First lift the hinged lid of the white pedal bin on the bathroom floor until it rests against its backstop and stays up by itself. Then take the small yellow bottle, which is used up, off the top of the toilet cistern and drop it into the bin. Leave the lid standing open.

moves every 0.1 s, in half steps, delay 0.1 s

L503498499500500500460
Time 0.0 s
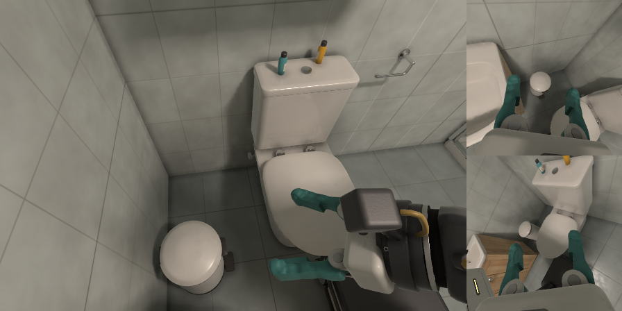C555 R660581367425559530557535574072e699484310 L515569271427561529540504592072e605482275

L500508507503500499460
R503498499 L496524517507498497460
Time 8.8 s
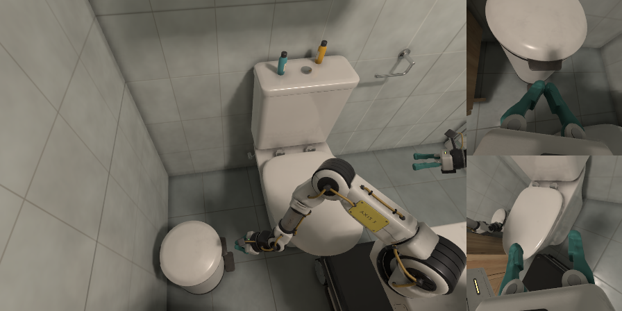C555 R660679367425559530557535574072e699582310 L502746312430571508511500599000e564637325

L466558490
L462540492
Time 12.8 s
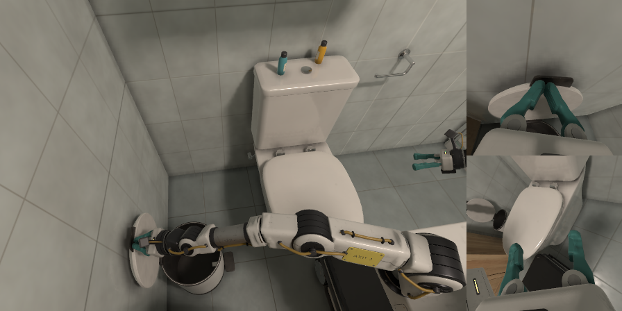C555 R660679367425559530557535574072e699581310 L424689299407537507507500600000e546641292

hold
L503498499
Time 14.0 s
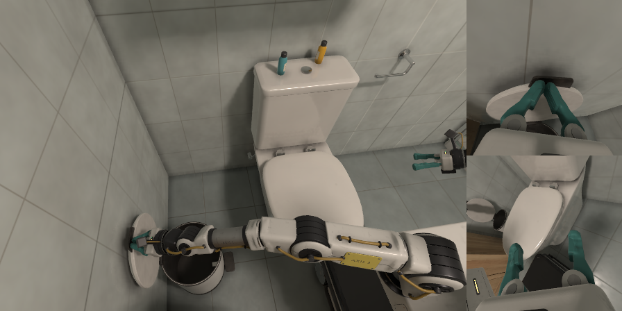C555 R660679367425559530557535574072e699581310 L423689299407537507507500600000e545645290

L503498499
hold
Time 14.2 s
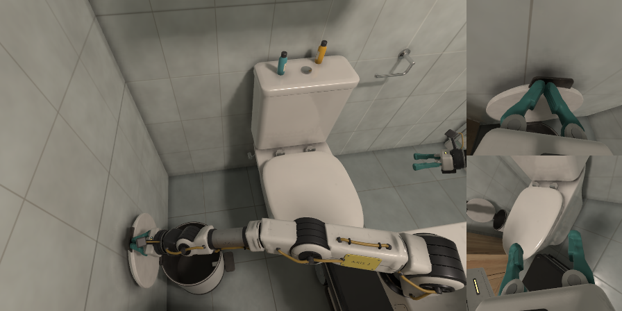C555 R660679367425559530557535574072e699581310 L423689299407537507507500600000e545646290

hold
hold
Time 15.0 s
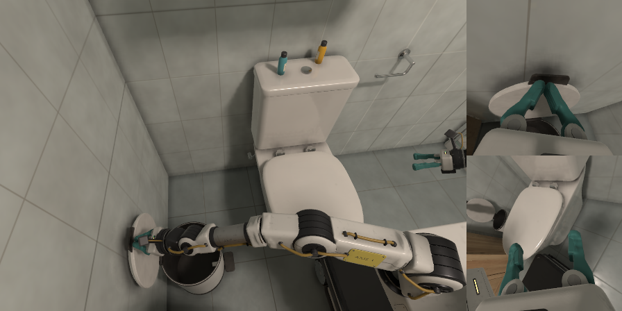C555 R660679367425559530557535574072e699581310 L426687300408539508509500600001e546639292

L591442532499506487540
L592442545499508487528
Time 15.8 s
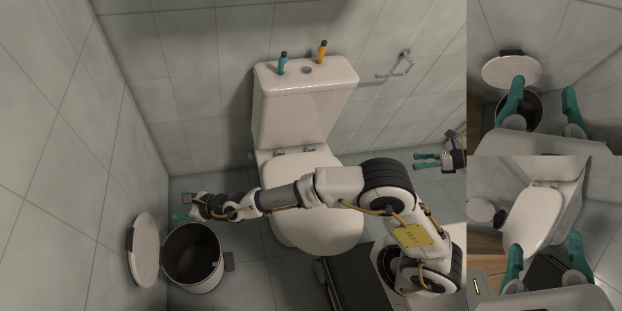C555 R660679367425559530557535574072e699581310 L461666322416550523527501596059e569599300

L582448579499516494500
L584448580499518494500
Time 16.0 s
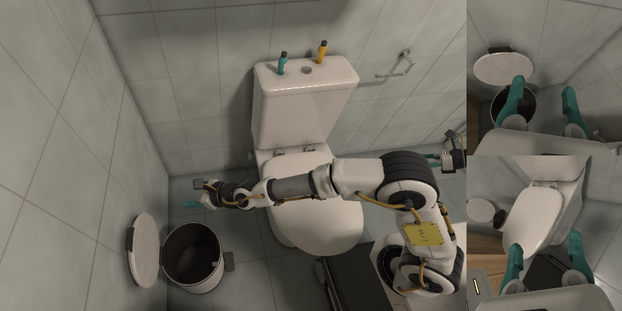C555 R660679367425559530557535574072e699581310 L469661330418551527532501595059e575594301

L584450580499518494500
L586450581498518496500
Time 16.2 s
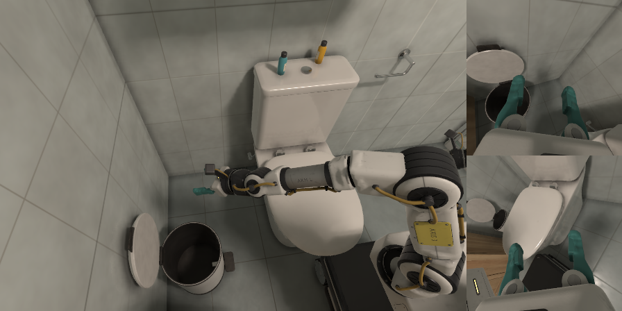C555 R660679367425559530557535574072e699581310 L478656338421553532538501592059e581590300

L586452581498516496500
L588454581499516494500
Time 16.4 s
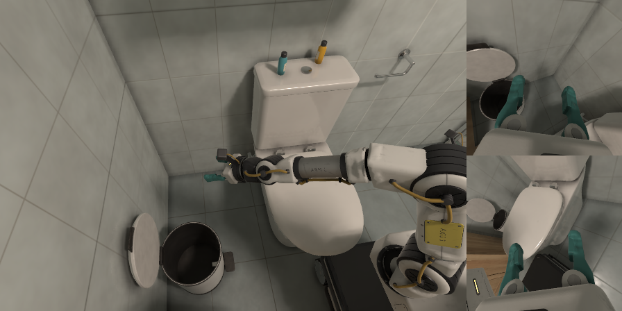C555 R660679367425559530557535574072e699581310 L486651346424554536543502590059e587587299

L588456581499518494500
L588456581499518494500
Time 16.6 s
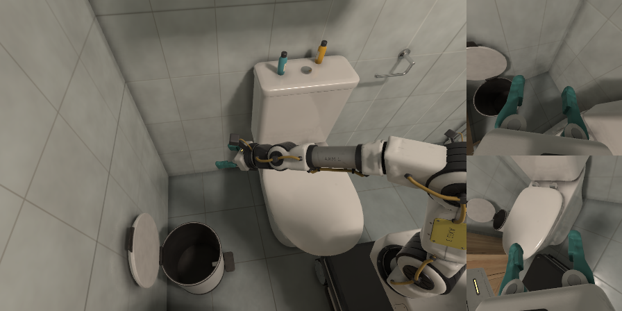C555 R660679367425559530557535574072e699581310 L495646354427555540548501588059e593584298

L587458582498518496500e537490495
L587460582499518497500
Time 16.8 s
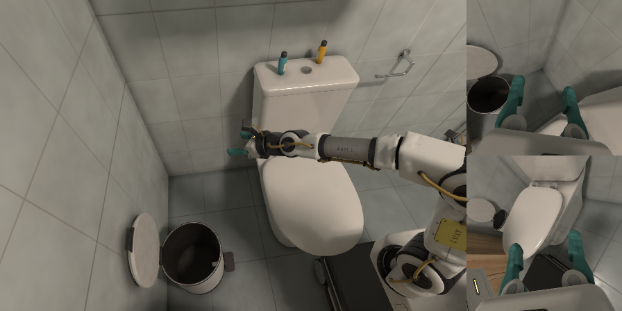C555 R660679367425559530557535574072e699581310 L504642362430556544554501584059e597583296

L591462585501522498500
L589464583503524499500
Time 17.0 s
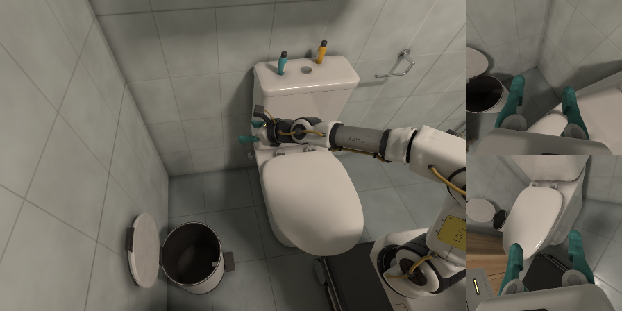C555 R660679367425559530557535574072e699581310 L512639371434557548559501581059e600582296

L589464583504526500500
L591466585505528503500
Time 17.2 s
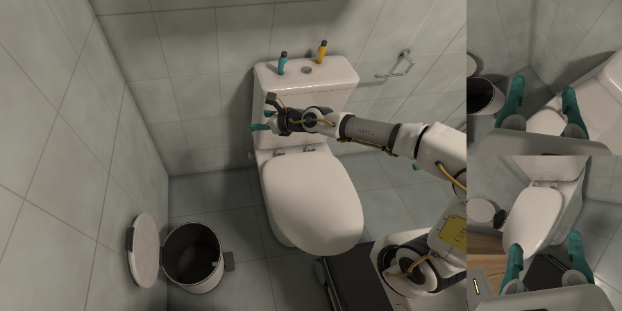C555 R660679367425559530557535574072e699581310 L521635379438557554566500575059e602581295

L592468583505528503500
L590468582503528502500
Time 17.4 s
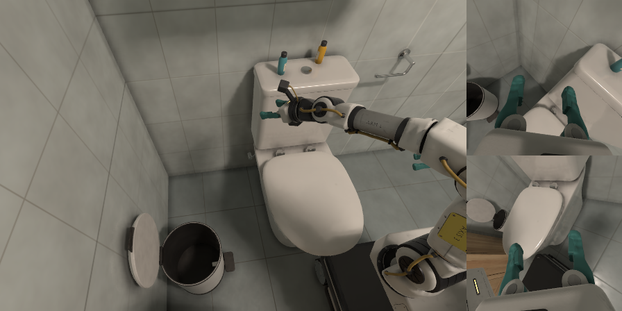C555 R660679367425559530557535574072e699581310 L531632388443555561573500568059e603581295

L589470583503528502500
L589472583506528502500
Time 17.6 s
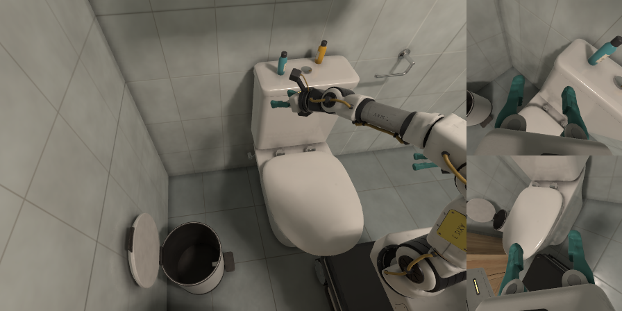C555 R660679367425559530557535574072e699581310 L540629396449554567579499561059e604581296

L592474583506528502500
L590474582505528503500
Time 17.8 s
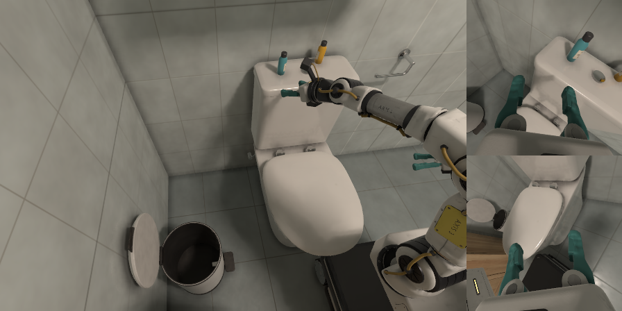C555 R660679367425559530557535574072e699581310 L549626405455552572585499553059e604582298

L592476583505528503500
L590478582506528502500
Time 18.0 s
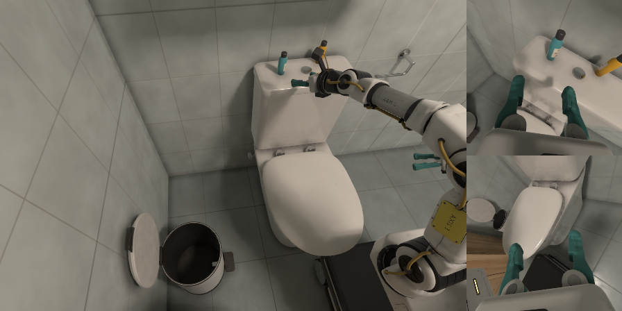C555 R660679367425559530557535574072e699581310 L558624414462551577589499545059e604583300

L590478582506528502500
L590476582505528503500e477524543
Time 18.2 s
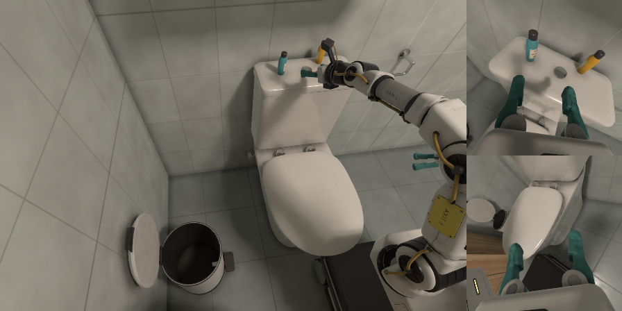C555 R660679367425559530557535574072e699581310 L567622422469550581593499536059e604584304

L584478576505528503500e472528544
L573478568506524502500e474530545
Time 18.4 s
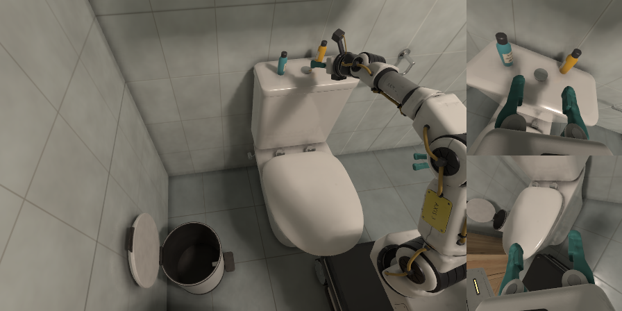C555 R660679367425559530557535574072e699581310 L577620431477548584596500527059e603587309

L556484550504518500500
L534488532504512500500
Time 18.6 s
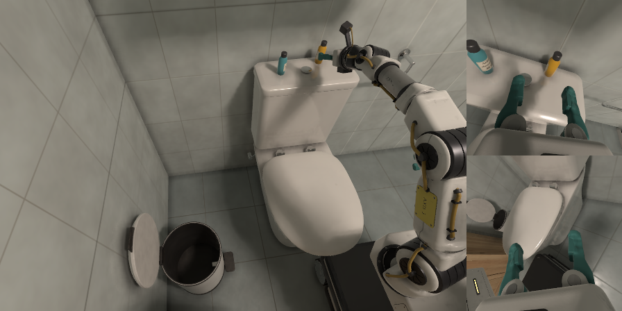C555 R660679367425559530557535574072e699581310 L584618437483547587598500519059e600590313

L517494514
hold
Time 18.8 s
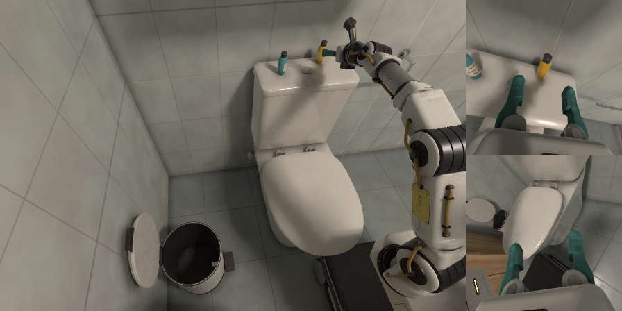C555 R660679367425559530557535574072e699581310 L587617440486546588599500516059e599592316

hold
hold
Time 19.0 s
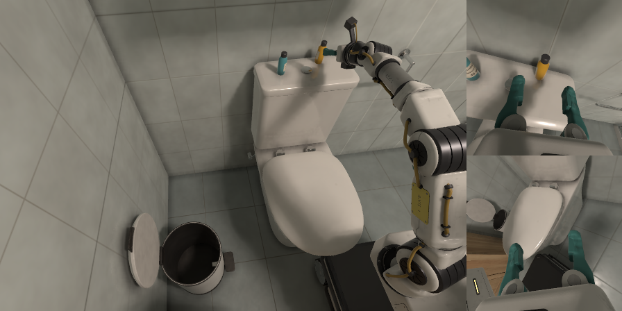C555 R660679367425559530557535574072e699581310 L587617440486546588599500515059e599592316

hold
hold
L499498497
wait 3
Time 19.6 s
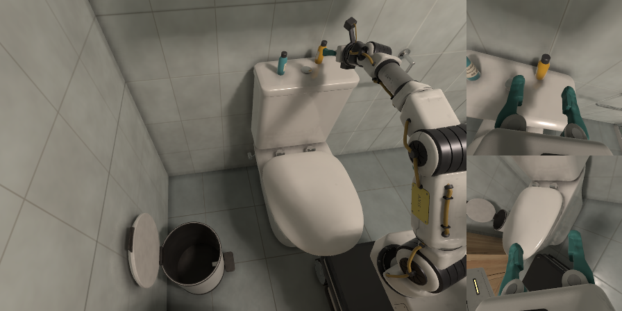C555 R660679367425559530557535574072e699581310 L587617440486546588599500515059e599592316

L497504508504500500500
L495514518509500501500
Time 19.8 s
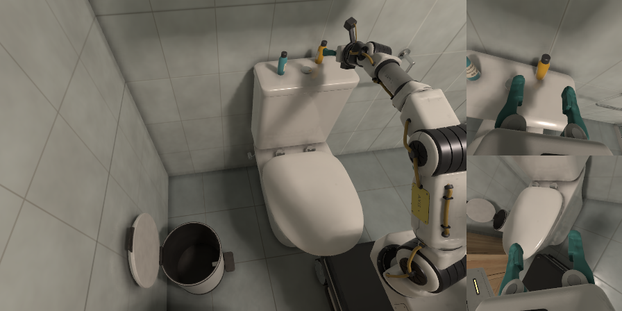C555 R660679367425559530557535574072e699581310 L587617440486545588599500515059e599592316

L493528533517500504500
L490536546524500504500
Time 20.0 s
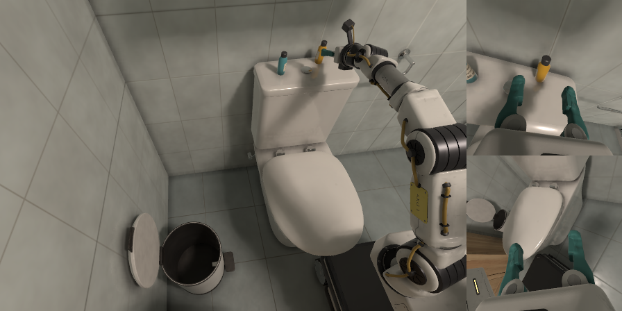C555 R660679367425559530557535574072e699581310 L586619443486542590599500515059e599593318

L491538551524500504500
L490532553519500503500
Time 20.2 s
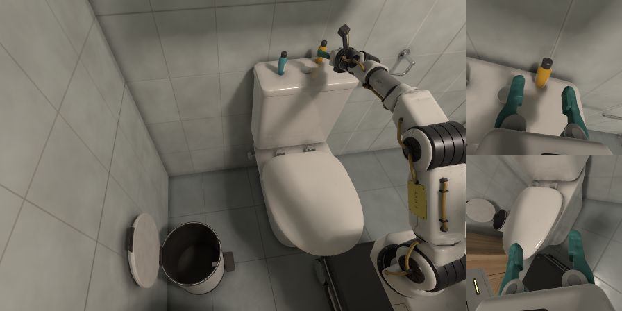C555 R660679367425559530557535574072e699581310 L585623448486534593599500515059e600595321

L493524552
L492520550
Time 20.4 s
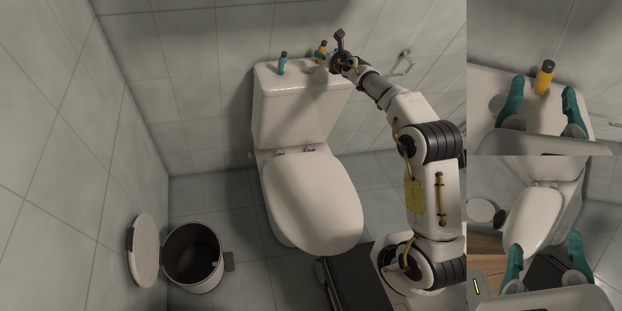C555 R660679367425559530557535574072e699581310 L584627454486529595599500515059e602600326

L493514543
L492508535
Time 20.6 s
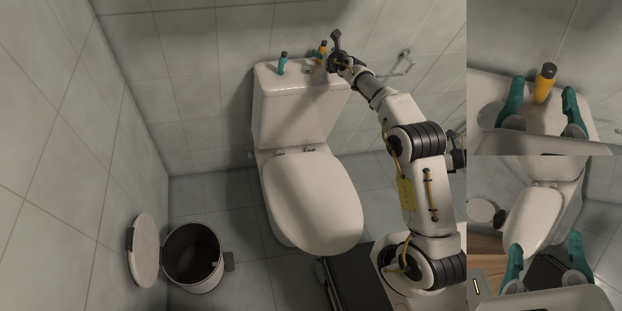C555 R660679367425559530557535574072e699581310 L584629459486529595599500515059e601606331

L495504523
L495502511
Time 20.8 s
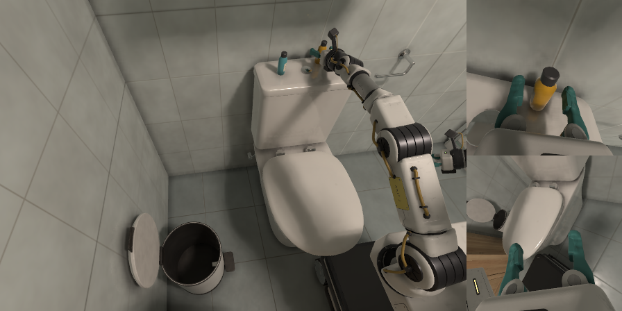C555 R660679367425559530557535574072e699581310 L583630463486529595599500515059e599611335

L498498503
hold
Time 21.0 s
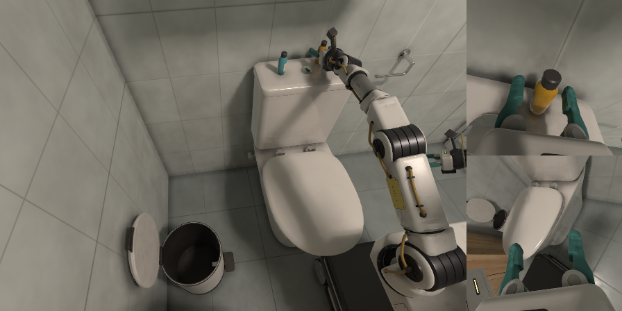C555 R660679367425559530557535574072e699581310 L583630464485528595599500515059e599614336

hold
hold
L501498498502500501460
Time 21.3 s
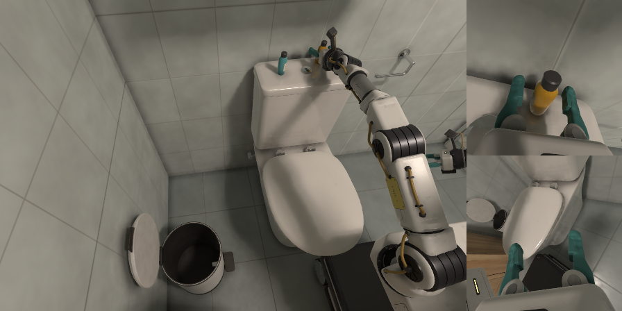C555 R660679367425559530557535574072e699581310 L583630464485528595599500515059e598615336

L501498498502500501460
L501498498500500500460
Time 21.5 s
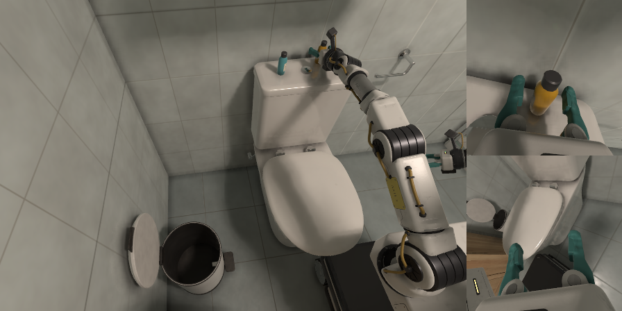C555 R660679367425559530557535574072e699581310 L583630464485528595599500515059e599615336

L499498497500500500460
L499498497500500500462
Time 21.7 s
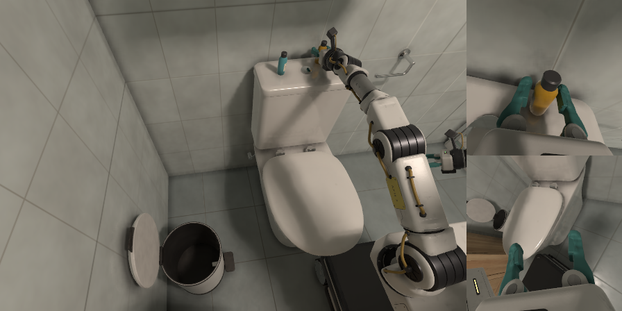C555 R660679367425559530557535574072e699581310 L583630464485528595599500515025e599615336

hold
hold
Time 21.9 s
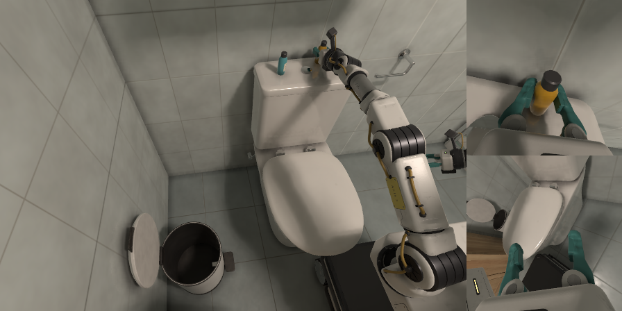C555 R660679367425559530557535574072e699581310 L583630464485528595599500515023e599615336

hold
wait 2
L501488491
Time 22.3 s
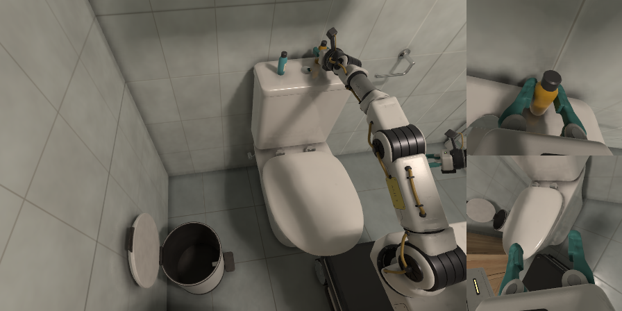C555 R660679367425559530557535574072e699581310 L583630464485528595599500515022e599615336

L501474479
L495458456500498500500
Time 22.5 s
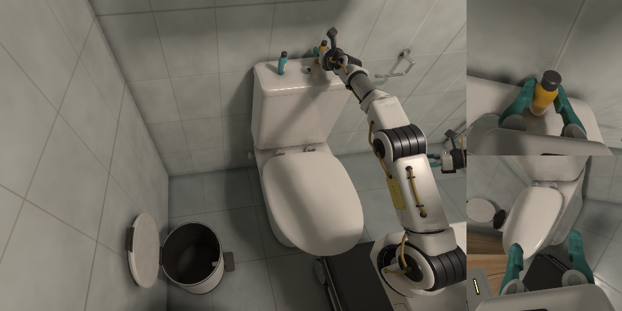C555 R660679367425559530557535574072e699581310 L583629463485528595599500515022e599614336

L483454434497496498500
L462470418492488497500
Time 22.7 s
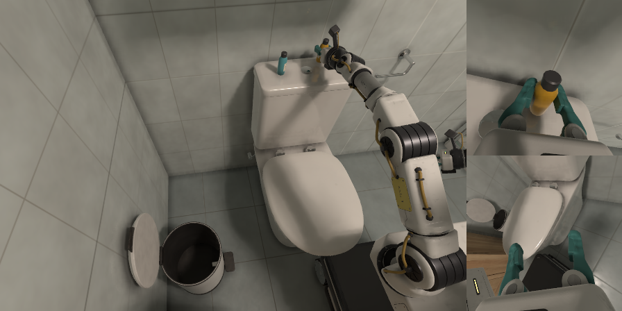C555 R660679367425559530557535574072e699581310 L582625458485527595599500516022e599608333

L442492413486480496500
L428506408484476495500
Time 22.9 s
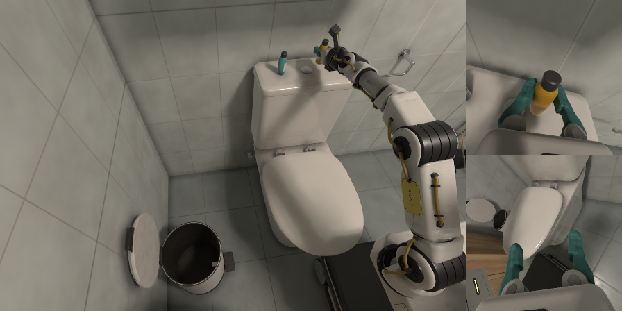C555 R660679367425559530557535574072e699581310 L577622450481530593598499521022e599600326

L425510406484476492500
L423512405485478493500
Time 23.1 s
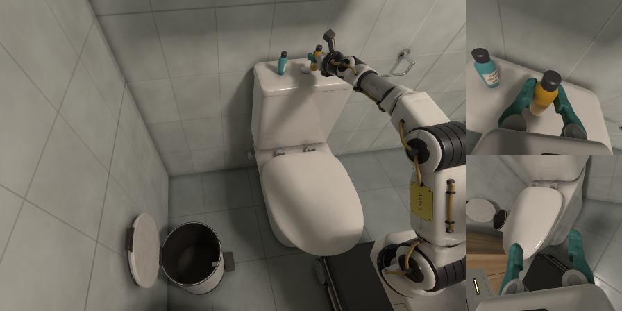C555 R660679367425559530557535574072e699581310 L570623441474535590596499529022e600594320

L425514406484478495500
L425516406484478495500
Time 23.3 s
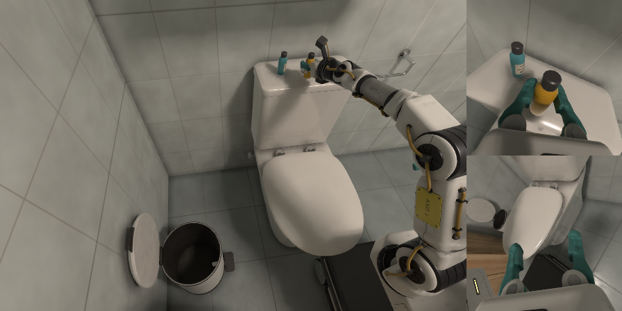C555 R660679367425559530557535574072e699581310 L562625431468540586593498536022e600590314

L424520404485478493500
L424528404485478493500
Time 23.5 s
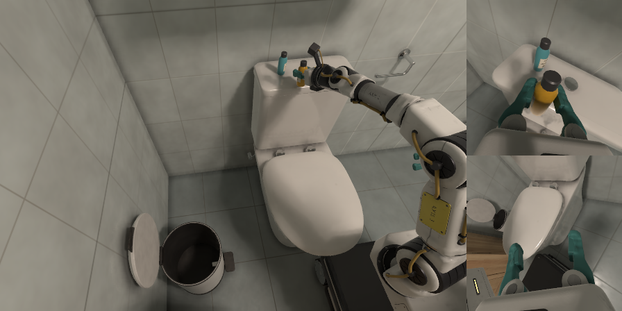C555 R660679367425559530557535574072e699581310 L554626422462545581590498543022e599587309

L426534407487480494500
L427540410486482496500
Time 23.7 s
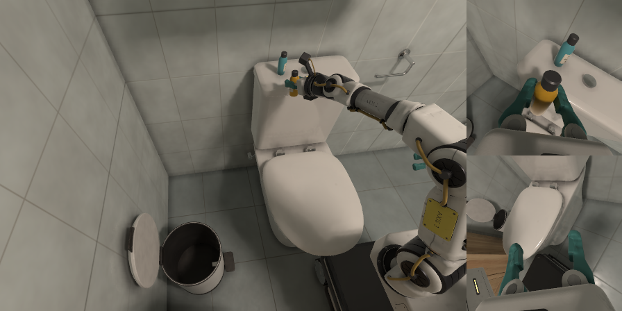C555 R660679367425559530557535574072e699581310 L546629412458549576587498550022e599585304

L430544410489482495500
L430548410491480496500
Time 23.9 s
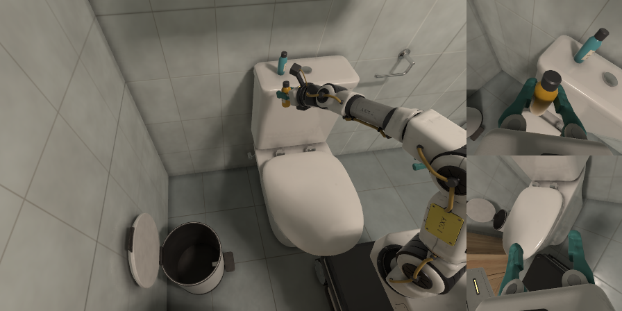C555 R660679367425559530557535574072e699581310 L539634404454553571584499555022e598584301

L430552412493480496500
L433554416494480494500
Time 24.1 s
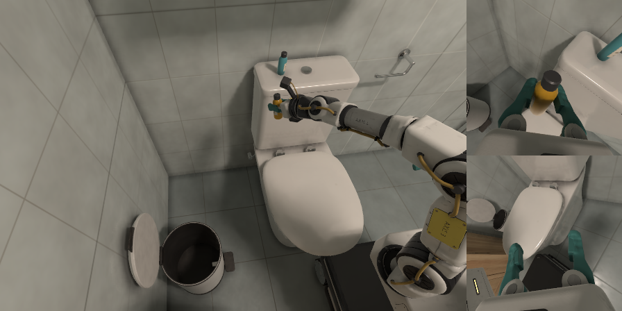C555 R660679367425559530557535574072e699581310 L532639395450556567580499560022e597583298

L434558414496480495500
L437562417498482496500
